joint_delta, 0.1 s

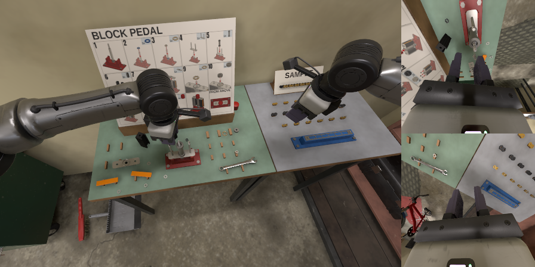R joints 98 66 -92 114 94 -83 7, 482 -318 203, 13 12 -98, 67 -74 0, 26. L joints 93 24 -92 104 92 -88 -27, 484 42 158, 1 0 -100, -96 29 -1, 28. Torso joints 268. Base. Head -8 60. Camera 226 -10 601, 49 -7 -87, -14 -99 0

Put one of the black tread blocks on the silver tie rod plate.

L489550499480490502390505 B500500500
